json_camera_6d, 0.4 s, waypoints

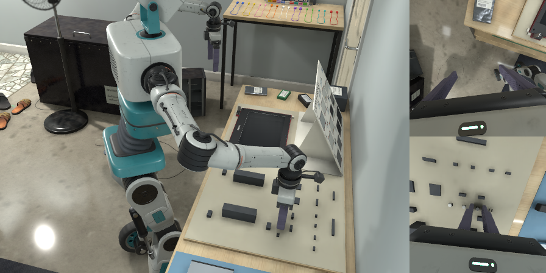R 244 271 1301, -2 82 58, -26 55 -79, 25. L 40 -358 1985, -1 82 58, 17 57 -80, 128. Base. Camera 1003, 1 -82 -58
{"right": {"position": [0.244, 0.271, 1.301], "rotation": [0.966, 0.162, -0.201, -0.258, 0.553, -0.792], "gripper": 0.025}, "left": {"position": [0.040, -0.358, 1.985], "rotation": [0.985, -0.092, 0.148, 0.174, 0.570, -0.803], "gripper": 0.128}, "base": [0.000, 0.000, 0.000]}

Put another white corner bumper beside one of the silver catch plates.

{"right": {"position": [0.244, 0.272, 1.302], "rotation": [0.966, 0.161, -0.202, -0.258, 0.553, -0.792], "gripper": 0.008}, "left": {"position": [0.039, -0.358, 1.985], "rotation": [0.985, -0.092, 0.148, 0.174, 0.570, -0.803], "gripper": 0.128}, "base": [0.000, 0.000, 0.000]}
